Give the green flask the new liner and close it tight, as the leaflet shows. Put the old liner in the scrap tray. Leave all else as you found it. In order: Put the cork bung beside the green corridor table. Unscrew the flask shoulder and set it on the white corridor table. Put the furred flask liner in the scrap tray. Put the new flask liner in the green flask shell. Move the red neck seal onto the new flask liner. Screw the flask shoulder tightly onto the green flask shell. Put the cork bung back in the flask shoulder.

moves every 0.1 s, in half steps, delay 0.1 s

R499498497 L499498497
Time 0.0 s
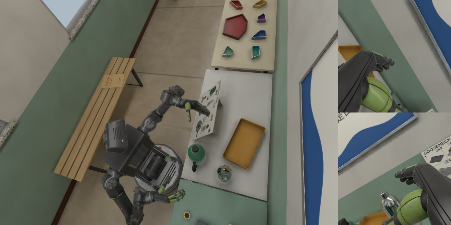C561 R455757270572516568568465436096t515488623i521606624m504606625r487607622l472604602e373823222 L496722353542508409413473458096t515512623i521394624m504394625r487393622l472396602e459772430

R499496497 L499494497
R499488497e500490500 L498486499e500490500
R498478499e499478502 L498476499e506482496
R498468499e497468501 L500468496e504470495
R499460497e500462500 L500458496e497458501
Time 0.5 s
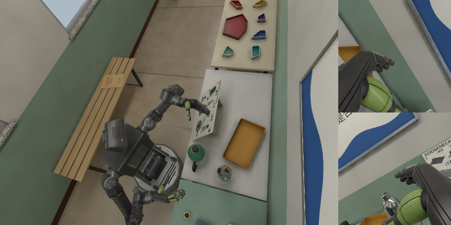C561 R455754270572516568568465436096t515488623i521606624m504606625r487607622l472604602e374820221 L496718353542508409413473458096t515512623i521394624m504394625r487393622l472396602e458770430

R499450497e507454499 L499448497e484442513
R498448499e510452497 L496446498e481440516
R498454499e504456500 L496452498e491452507
R498456499e503458499 L499454497e503458497
R499460497e500460500 L500458496e501460498
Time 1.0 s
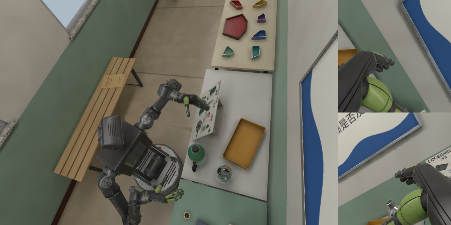C561 R455741270572516568568465436096t515488623i521606624m504606625r487607622l472604602e375808221 L496706353542508409413473458096t515512623i521394624m504394625r487393622l472396602e456756432

R499458497e500460500 L499458497e503462499
R499460497e497460501 L499460497e497460503
R498458499e499460502 L499456497e497458503
R498458499e500458500 L496454498e499456502
R498454499e503458499 L496454498e503458497
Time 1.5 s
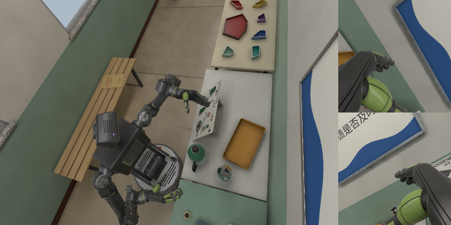C561 R455730270572516568568465436096t515488623i521606624m504606625r487607622l472604602e375797221 L496694353542508409413473458096t515512623i521394624m504394625r487393622l472396602e456745432

R498458499e500460500 L497458497e497460501
R498460499e497460501 L499458497e497458503
R496458498e500458500 L498454499e500458500
R497456497e502460501 L496454498e503460497
R499458497e499460502 L497458497e497460501
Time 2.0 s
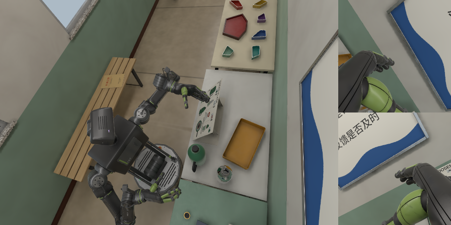C561 R455718270572516568568465436096t515488623i521606624m504606625r487607622l472604602e375785221 L496683353542508409413473458096t515512623i521394624m504394625r487393622l472396602e456733432

R498458499e497460501 L499458497e497458503
R498456499e500458500 L496454498e497456501
R496458498e500458500 L496454498e500458500
R496462498e496462500 L496460498e506468496
R496472498e490470504 L496472498e522486483
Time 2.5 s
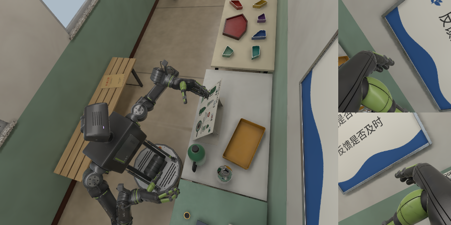C561 R455707270572516568568465436096t515488623i521606624m504606625r487607622l472604602e375774221 L496671353542508409413473458096t515512623i521394624m504394625r487393622l472396602e456722432

R498482499e492482503 L497484497e517494485
L499492497
hold
hold
hold
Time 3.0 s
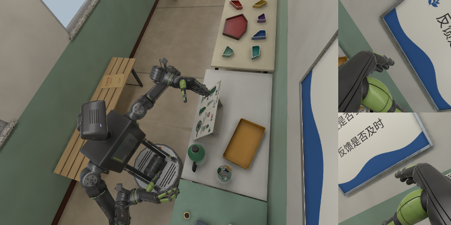C561 R455705270572516568568466436096t515488623i521606624m504606625r487607622l472604602e373770222 L497669353542508409413473458096t515512623i521394624m504394625r487393622l472396602e459719429

hold
B499501500
R496498498 B492509500
B481520500
B472530500
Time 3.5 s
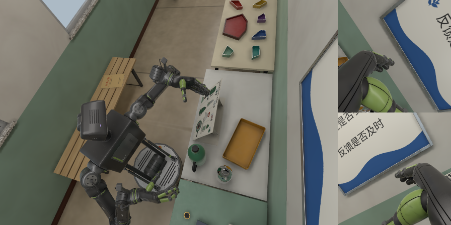C561 R455705271572515568568466436096t515488623i521606624m504606625r487607622l472604602e373769223 L496669354542509410413473458096t515512623i521394624m504394625r487393622l472396602e458719431

B466536500
B465538500
B469534500
B478524500
B489512500
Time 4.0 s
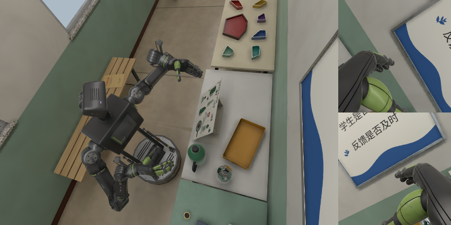C561 R449704300572516568568465436096t515488623i521606624m504606625r487607622l472604602e369770248 L491669384542508409413473458096t515512623i521394624m504394625r487393622l472396602e454719456

hold
hold
hold
hold
hold
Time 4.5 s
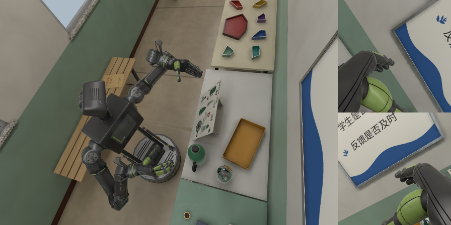C561 R449705298572516568568466436096t515488623i521606624m504606625r487607622l472604602e367770251 L491669381542509409413474458096t515512623i521394624m504394625r487393622l472396602e453719460

hold
hold
hold
hold
hold
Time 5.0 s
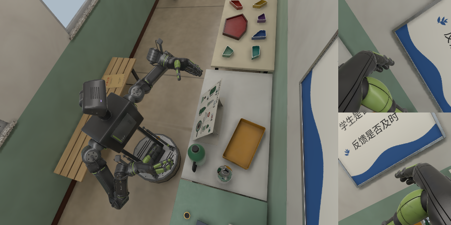C561 R449704300572516568568465436096t515488623i521606624m504606625r487607622l472604602e368770252 L491669383542508409413473458096t515512623i521394624m504394625r487393622l472396602e453719460

Rm500497500
Ri498500500m500480498r500487501l500497502
Ri496500500m500453483r500460494l502476507
Ri495500500m502445459r502440468l506444494
Rm503463455r503451451l507440465
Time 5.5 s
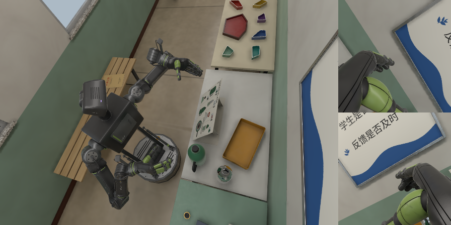C561 R449704300572516568568465436084t515488623i518605624m504568615r487576619l473587609e368770252 L491669383542508409413473458096t515512623i521394624m504394625r487393622l472396602e453719460

Ri498500500m502486469r503478455l504464454
Rl501493468
Rl500501487
Rm500500499r500500498l501501496
Rr500500498l501500497
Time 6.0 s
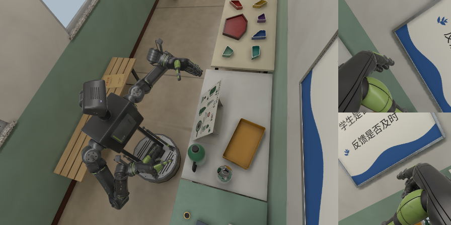C561 R449704300572516568568465436072t515488623i515605624m506543575r490540567l478539562e368770252 L491669383542508409413473458096t515512623i521394624m504394625r487393622l472396602e453719460

Rr500500499 Li501500500r500513502l500503502
Rl500500499 Li502500500m501500500r501546492l502524507
Li502500500m502500500r502560468l506556494
Lr502547450l507560465
Lr502519457l504536454
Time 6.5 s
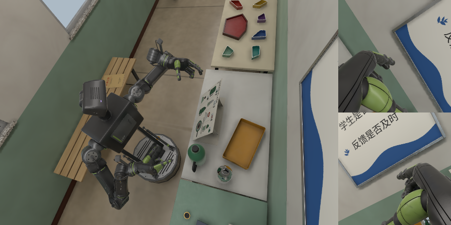C561 R449704300572516568568465436072t515488623i515606624m506544575r490540566l479539560e368770252 L491669383542508409413473458096t515512623i523395624m505394625r488451601l476441604e453719460

Lr501504477l501507468
Ll500499487
Rt500502501i500498501 Ll500499496
R504510502498500506500t500512502i500489502 Lr500500498l501500498
R514528503494502515500t500512501i500488501 Ll501500498
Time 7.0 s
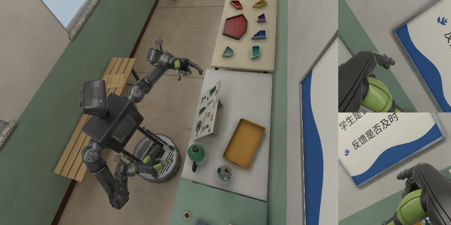C561 R450705300572516568569466436070t515489623i515604624m506544575r490540566l479539560e368770252 L491669383542508409413473458096t515512623i523394624m506394625r490460567l478461561e453719460

R524546503493502523500t500512501i500490500
R532562506490504530500i500494499 Ll500500499
R536568506488502534500i500491499
R538570507488502536500t500503498i500496500
R538570507486500535500t500507499i500496500
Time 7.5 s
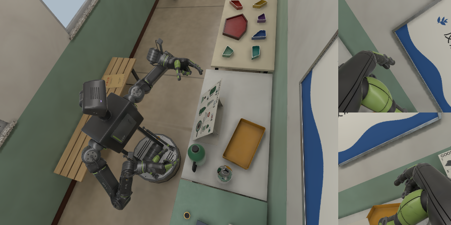C561 R458721301566540564575479437046t515503625i515585625m506544575r490540566l479539560e372767251 L491669383542508409413473458096t515512623i523394624m506394625r490460566l479461560e453719460

R538572507486498535500t500503500i500494500m500500499
R538572507486498535500t500499500i500499500
R540570508486498535500t500507500i500494500
R532558506487498527500t501522497i501482497m500500497r500500497l500500498
R522542505490498520500t500503500i500501500m500500501r499500500l500501500
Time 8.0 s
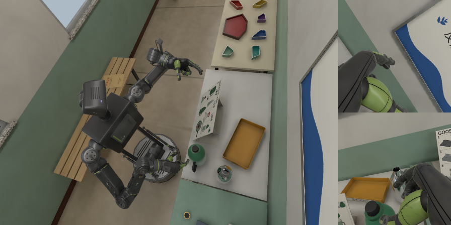C561 R469742304547567558580496440035t515511625i515579626m506544574r490540566l479539560e381762253 L491669383542508409413473458096t515512623i523394624m506394625r490460566l479461560e453719460

R510524502495498513500m500500501r500500501l500500501e513488501
R502506501i499511501l500500501
hold
hold
hold
R498498499
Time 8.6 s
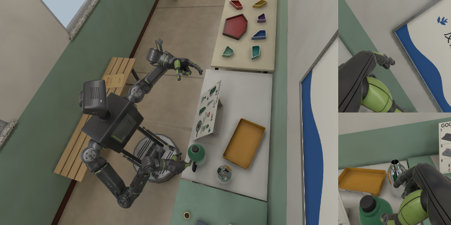C561 R472747304541572556581500441036t515511625i515582625m506544574r490540566l478539560e384760254 L491669383542508409413473458096t515512623i523394624m506394625r490460566l479461560e453719460

R499500502
R508510512
R516520524
R527530535
R533536541
R533538541
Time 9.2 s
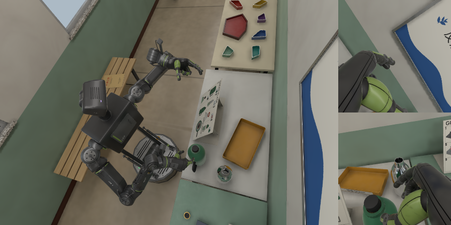C561 R476751309541572556581500441036t515511625i515582625m506544574r490540566l478539560e386762258 L491669383542508409413473458096t515512623i523394624m506394625r490460566l479461560e453719460

R527534535
R518530529
R514526525
R511522520
R507518514
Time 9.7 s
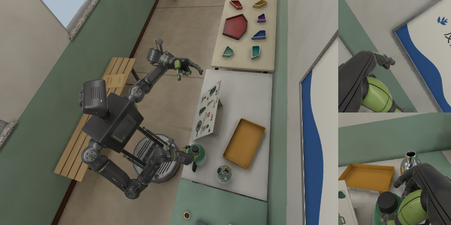C561 R483761318541572556581501441036t515511625i515582625m506544574r490540566l478539560e390766266 L491669383542508409413473458096t515512623i523394624m506394625r490460566l479461560e453719460

R503508508
hold
hold
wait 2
R496496498
R494496498
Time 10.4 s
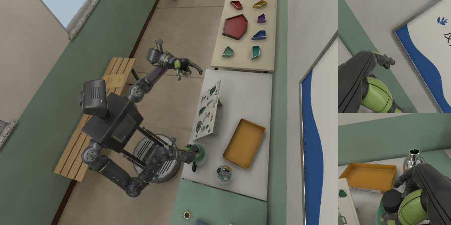C561 R485763320541572556581500441036t515511625i515582625m506544574r490540566l478539560e391767268 L491669383542508409413473458096t515512623i523394624m506394625r490460566l479461560e453719460

R494496498
hold
hold
Rt500506500i500495500
hold
Ri500495500
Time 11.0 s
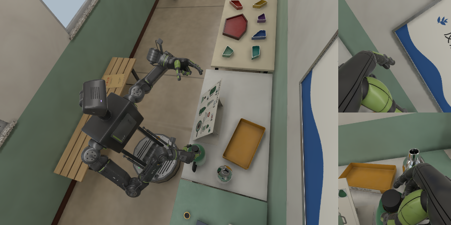C561 R485763320541572556581500441032t515514625i515580626m506544574r490540566l478539560e391767267 L491669383542508409413473458096t515512623i523394624m506394625r490460566l479461560e453719460

Rt499504500i500495500
Rt499504500i500495500
Rt500504500i500494500
Rt500505500i500494500
Rt500505500i500494500
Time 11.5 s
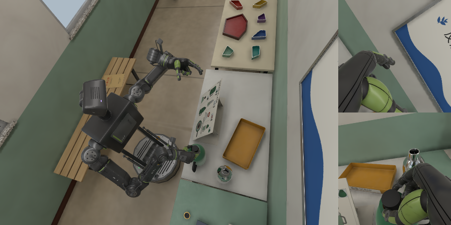C561 R485763320541572556581500441022t515521625i515572626m506544574r490540566l478539560e391767267 L491669383542508409413473458096t515512623i523394624m506394625r490460566l479461560e453719460

Rt500502499i500497499
Rt501507498i501492498m500500499r500500498l500500499
Rt501513497i502487497m500500497r500500497l501500497
Rt501515497i502486497
Rt501515497i502486497m500500497r500500497l501501497
Rm500500497r500500497
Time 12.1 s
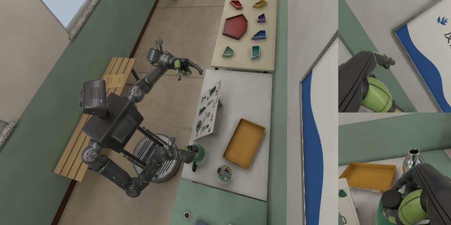C561 R485763320541572556581500441019t515522624i515570625m506544571r490540563l479539557e391767267 L491669383542508409413473458096t515512623i523394624m506394625r490460566l479461560e453719460

Rm500500497r500500497l500500498
Rm500500497r500500497l500500498
hold
R496492498m500500497r500501497l500501498 Lt500492501i500511501m500508500
R496474498e511484494 Lt500488501i500514501m500512500
R497458497m500500497l500501498 Lt500492501i501506500m500512500
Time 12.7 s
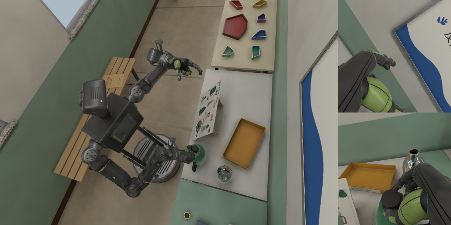C561 R484762320541572556581501441019t515522624i516570625m506544566r491541558l479540553e391767267 L491669383542508409413473458092t515507624i523402626m506399625r490460566l479461560e453719460

R495452485500502500500t502515497m500501498r499501499l500501498 Lt500495500i501503500m500505500
R493456465500504500500 Lt500497500i500502500m501500500
R486474434500508500500 Lt500490501i500506501m500502500r500499499l500500499
R482492411500512500500t502514497m500501499r500501499 Lt500497500i500501500m500502500r500499500l501500500
R481506399500514500500 Lt500501500r500500501l500500501
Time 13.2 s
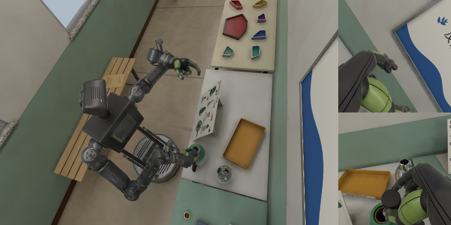C561 R483753309543572554578501437019t515523624i516570626m506545563r490542557l478542551e391762263 L491669383542508409413473458072t515496625i524410626m506407625r490460565l479461559e453719460

R480518401501514498500e448506457 Lr500500501l500500501
R480538410500514500500 Lt500502500
R484554418500514500500
R487570430498516499500
R486582438498518499500
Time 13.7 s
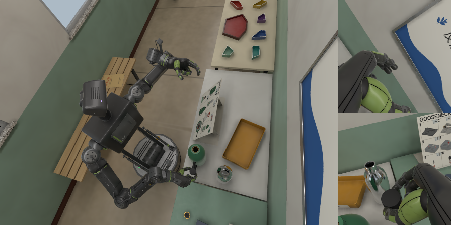C561 R479763284550572548568500427020t515523624i516570625m506545562r490542556l478542551e377766253 L491669383542508409413473458075t515498625i524408625m506408625r490460566l479461560e453719460

R486588449500516500500
R488590454500514500500
R489594457500514500500e459528511
R489594459500514500500e462526513
R490592461498514499500e468526520
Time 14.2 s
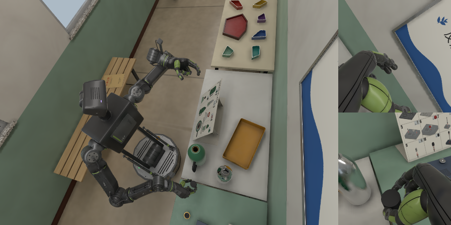C561 R477788271556572540557501418020t515523624i516570625m506545562r490542556l478542551e363774255 L491669383542508409413473458075t515498625i524408625m506408625r490460566l479461560e453719460

R491588464499514497500e474526522
R493578475501508498500
R495568487500504500500
R496550494
R496536498
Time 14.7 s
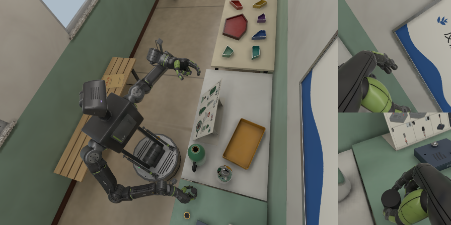C561 R476810264560572535551500414020t515523624i516570625m506545562r490542556l478542551e357781260 L491669383542508409413473458075t515498625i524408625m506408625r490460566l479461560e453719460

R498524499
R497516501
hold
R498500499
hold
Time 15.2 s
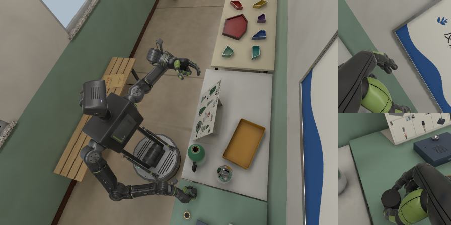C561 R476815264560572535551500414020t515523624i516570625m506545562r490542556l478542551e357782262 L491669383542508409413473458075t515498625i524408625m506408625r490460566l479461560e453719460

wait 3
L494496498
hold
L494496500
hold
hold
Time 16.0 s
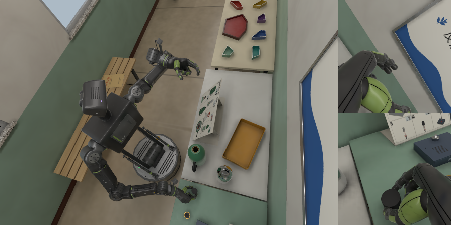C561 R476815264560572535551500414020t515523624i516570625m506545562r490542556l478542551e357782262 L491669383542508409413473458075t515498625i524408625m506408625r490460566l479461560e452719460

hold
R498502499
R498506499
R497508501
R497506501
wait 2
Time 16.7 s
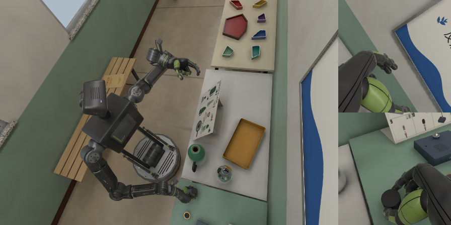C561 R476817264560572535551500414020t515523624i516570625m506545562r490542556l478542551e357783263 L491669383542508409413473458075t515498625i524408625m506408625r490460566l479461560e452719460

hold
hold
R496500498
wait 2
R498502499
R498504499
hold
R496504498
hold
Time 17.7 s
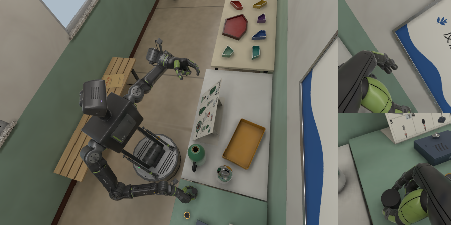C561 R476817264560572535551500414020t516523624i516570626m506545562r490542556l478542551e357783263 L491669383542508409413473458075t515498625i524408625m506408625r490460566l479461560e452719460

hold
Rt500507499i500493499
R496502498t499500500i499500500
Rt500498500i500502500
Rt500496500i501504500
R498498499t500490500i501511500m500499503r500499502l500499501
R496494498t499491500i500510500m500499506r500497503l501497503
R490484494t499495500i499506500r500499506l500498505
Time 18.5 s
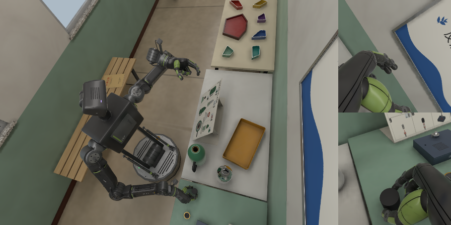C561 R475818264560572535551500414028t517517625i516576626m506545563r490542557l478541551e357783263 L491669383542508409413473458075t515498625i524408625m506408625r490460566l479461560e452719460

R479474489t499499500m500500506r500499504l500499503
R475464492500496500500m500500505r500500503l500500502
R477460497500488500500m500499505r500500502l501500502e479474461
R488464508503478499500r500500502e488464454
R498472516503470499500r500500502l500500502
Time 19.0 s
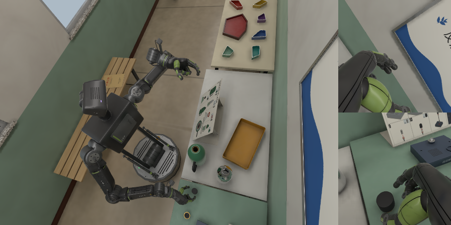C561 R471811262558572537554500416036t515512625i515582626m506544573r490540563l478539556e352780258 L491669383542508409413473458075t515498625i524408625m506408625r490460566l479461560e452719460

R504476523503466499500r500500502l500500502
R505476526501466498500r500500502
R507474526501466498500l500500501
R507474526503466499500
R507476526503466499500
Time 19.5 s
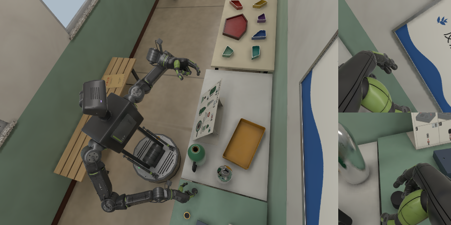C561 R472805270545571554577500436035t515512625i515582626m506543574r490540566l478539559e355769247 L491669383542508409413473458075t515498625i524408625m506408625r490460566l479461560e452719460

R505476526503466499500
R507474526503466499500
R507474526503468499500
R507478526503472499500
R504482521502476501500e525488502
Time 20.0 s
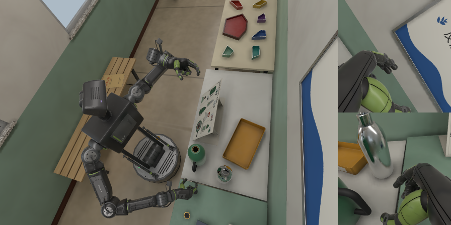C561 R473798277527570566593500463035t515512625i515582626m506543574r490540566l478539559e362759242 L491669383542508409413473458075t515498625i524408625m506408625r490460566l479461560e452719460

R500488511500486500500e515492500
Re504498500
hold
hold
hold
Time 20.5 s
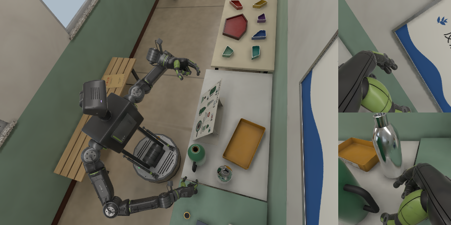C561 R474796280519570569596500473035t515512625i515582626m506543574r490540566l478539559e365758242 L491669383542508409413473458075t515498625i524408625m506408625r490460566l479461560e452719460

L497498497500502500500
L495500491499504502500
L492502484499508502500
L488502476498514504500
L487504469498520506500e502502494
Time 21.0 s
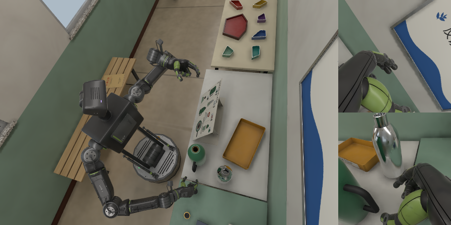C561 R474796280519570569596500473035t515512625i515582626m506543574r490540566l478539559e365758242 L490669380537509408412472462075t515498625i524408625m506408625r490460566l479461560e453719460

L483506463498524506500e503502497
L479508457497528507500e506504496
L474506453494532510500e507504492
L469502449491536511500e509504493
L464500446488540513500e510506491
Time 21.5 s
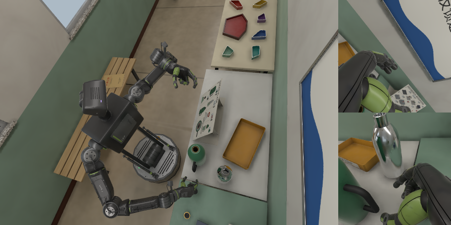C561 R474796280519570569596500473035t515512625i515582626m506543574r490540566l478539559e365758242 L484671369512506401408463487075t515498625i524408625m506408625r490460566l479461560e454720459

L458496449485542516500e510508491
L454490449482544518500e513508490
L452482453476544521500e511506489
L452474459472544525500e511506489
L457464467469544528500e514510486
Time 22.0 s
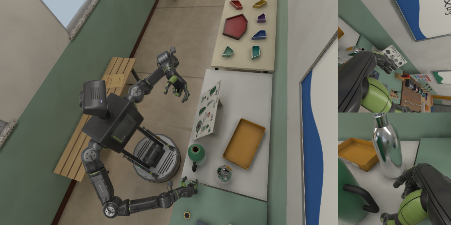C561 R474796280519570569596500473035t515512625i515582626m506543574r490540566l478539559e365758242 L471668355472487405419450530075t515498625i524408625m506408625r490460566l479461560e457721456

L465454475464542531500e514512486
L477446482460540535500e514512486
L493440491457536541500e514512486
L512438498454530548500e513508484
L531438504453524552500e513510484
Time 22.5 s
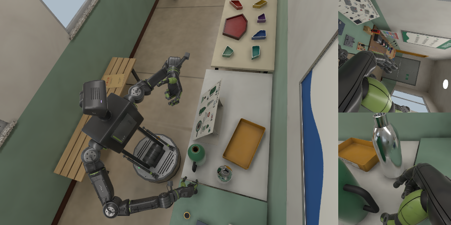C561 R474797280519570569596500473035t515512625i515582626m506543574r490540566l478539559e365758242 L465653352454443432457448574075t515498625i524408625m506408625r490460566l479461560e460723452

L555444509455518557500e514510482
L574454509457512563500e514508482
L592466507460506566500e514506482
L604484505466502568500e514508482
L610506501473500571500e515512478
